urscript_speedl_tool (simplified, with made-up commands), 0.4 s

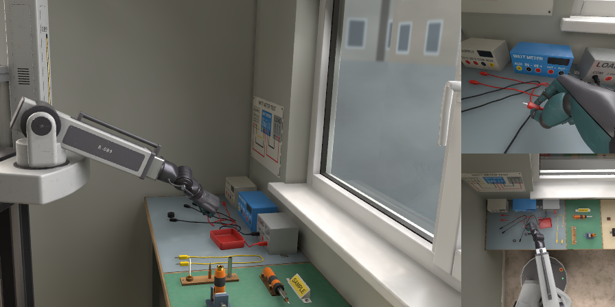R -69 624 1752, -15 82 55, 99 12 9, 0, tips 16 42 122, 17 63 122, 7 33 71, -7 29 64, -17 31 57. Base. Camera 678, 1 22 98, 100 -4 0

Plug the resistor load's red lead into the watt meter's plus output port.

speedl(in_tool([0.007, 0.047, -0.006, -0.40, 0.01, 0.56]), a=5)
rq_move(255)
set_thumb([0.000, 0.000, 0.000])
set_index([0.000, 0.000, 0.000])
set_middle([0.000, 0.000, 0.000])
set_ring([0.000, 0.000, 0.000])
set_little([0.000, 0.000, 0.000])
set_base([0.000, 0.000, 0.000])
